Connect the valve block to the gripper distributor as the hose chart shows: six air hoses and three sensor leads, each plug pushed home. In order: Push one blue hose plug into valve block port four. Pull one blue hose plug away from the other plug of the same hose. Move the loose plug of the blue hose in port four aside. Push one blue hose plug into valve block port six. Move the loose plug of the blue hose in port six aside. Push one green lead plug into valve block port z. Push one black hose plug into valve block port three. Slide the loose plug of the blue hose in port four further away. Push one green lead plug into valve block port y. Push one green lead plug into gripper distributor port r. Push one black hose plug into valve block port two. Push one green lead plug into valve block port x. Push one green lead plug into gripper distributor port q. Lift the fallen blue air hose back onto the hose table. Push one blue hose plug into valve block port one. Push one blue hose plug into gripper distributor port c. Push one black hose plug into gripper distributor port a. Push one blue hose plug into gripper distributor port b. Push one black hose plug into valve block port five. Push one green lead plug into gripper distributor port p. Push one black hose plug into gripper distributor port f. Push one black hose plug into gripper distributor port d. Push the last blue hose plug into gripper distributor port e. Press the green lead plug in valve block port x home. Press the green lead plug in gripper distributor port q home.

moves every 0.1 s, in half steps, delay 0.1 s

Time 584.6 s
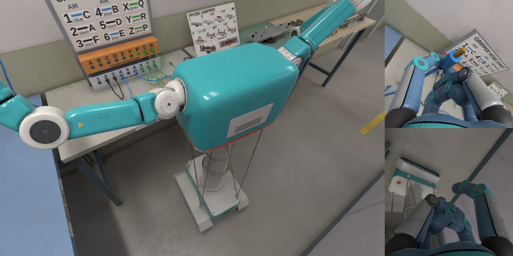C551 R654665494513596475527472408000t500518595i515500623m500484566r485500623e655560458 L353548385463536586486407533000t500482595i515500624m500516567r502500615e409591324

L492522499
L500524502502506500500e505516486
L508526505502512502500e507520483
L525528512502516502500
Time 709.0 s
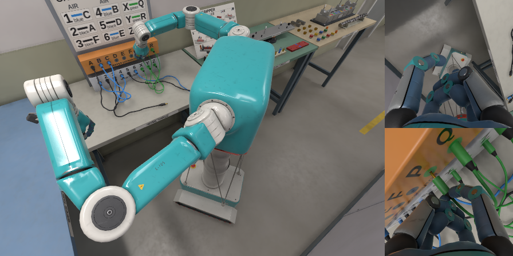C551 R425649503473587541547549427000t500518595i509500621m500484567r493500620e500601522 L413619337484598513425479563000t500482595i515500623m500516567r485500623e458597276

R500498500500500500500
R500502504
hold
R502496500
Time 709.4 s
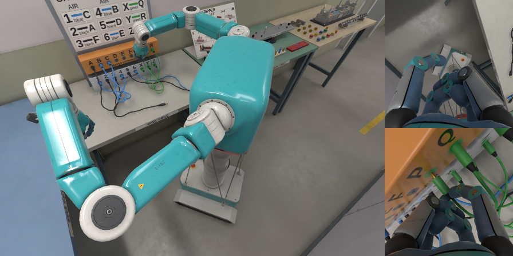C551 R425649503473587541547549427000t500518595i509500621m500484567r493500620e500601522 L413619338484598513425479563000t500482595i515500623m500516567r485500623e458597276

hold
Ri486500491
hold
R500496502502500502500
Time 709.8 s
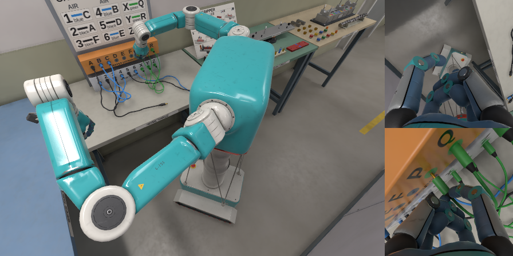C551 R425649503473587541547549427000t500518595i509500621m500484567r493500620e501601522 L413619338484598513425479563000t500482595i515500623m500516567r485500623e458597276

R498496504
R498494506
R498492506
R498492506
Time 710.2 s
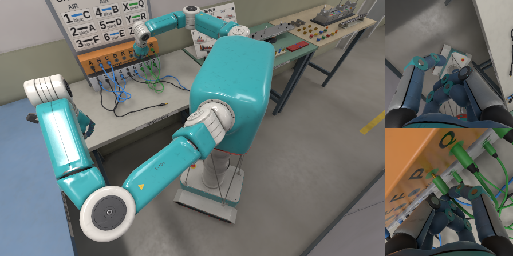C551 R425649503473587542547550427000t500518595i509500621m500484567r493500620e501601522 L413619337484598513425479563000t500482595i515500623m500516566r485500623e458597276

R498494506
hold
hold
R497494510
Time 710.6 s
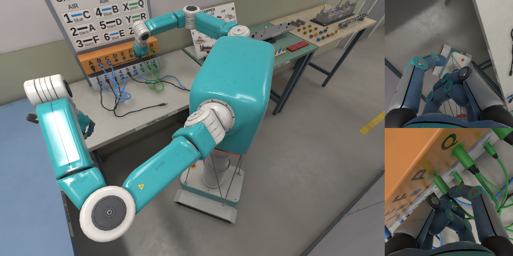C551 R425648504473587542547550427000t500518595i509500621m500484567r493500620e501600522 L413619337484598513425479563000t500482595i515500623m500516567r485500623e458597276

R495494514
R493494517
R492496521
R492496521
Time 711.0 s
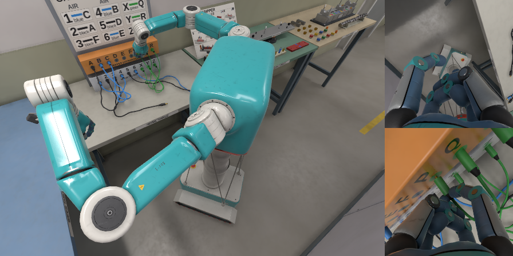C551 R424648505473587541547550427000t500518595i509500621m500484567r493500620e501600522 L413619337484598513425479563000t500482595i515500623m500516567r485500623e458597276

R491496519
hold
R495498514
R497498508
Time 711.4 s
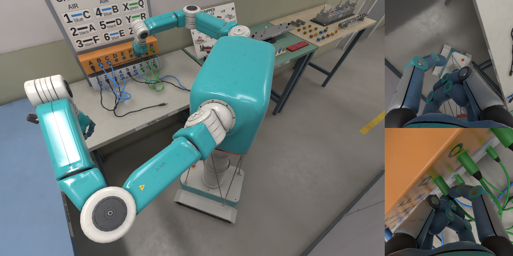C551 R424648506473587541548549427000t500518595i509500621m500484567r493500620e501600522 L413619337484598513425479563000t500482595i515500623m500516567r485500623e458597276

R500498502
R504498498
R506498496
hold
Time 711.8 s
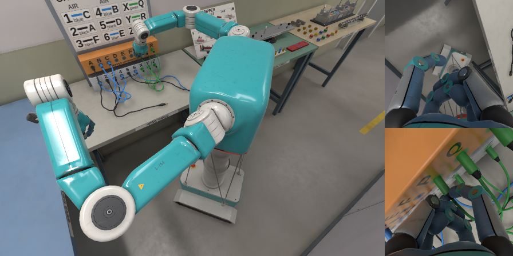C551 R424648505473587542547550427000t500518595i509500621m500484567r493500620e501600522 L413619338484598513425479563000t500482595i515500623m500516567r485500623e458597276

hold
Ri501500498r497500499
Ri507500500r493500500
Ri507500500r493500500
Ri507500499r493500499
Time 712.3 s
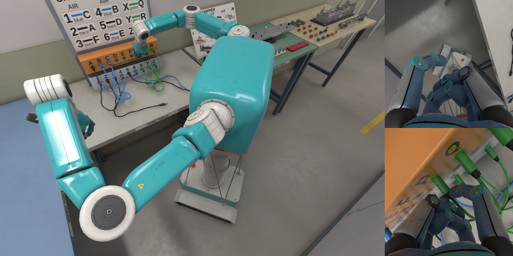C551 R424648505473587542547550427000t500518595i512500620m500484567r489500620e501600522 L413619338484598513425479563000t500482595i515500623m500516567r485500623e458597276

Ri504500501r495500501
Ri501500502r498500502
Ri498500502r501500502
Ri498500502r501500502
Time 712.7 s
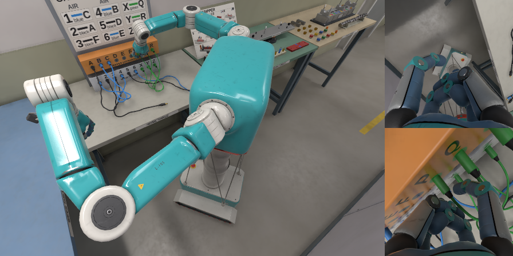C551 R424648505473587542547550427000t500518595i517500621m500484567r484500621e501600522 L413619338484598513425479563000t500482595i515500623m500516567r485500623e458597276

hold
Rr500500501
hold
hold
R506488494
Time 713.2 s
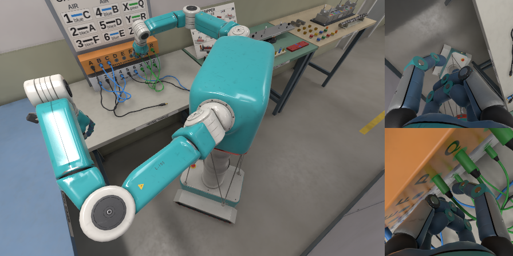C551 R424648505473587542547550427000t500518595i515500623m500484567r485500623e501600522 L413619338484598513425479563000t500482595i515500623m500516566r485500623e458597276

R509478487
R516470475
R525468462498500498500
R534480445496500496500
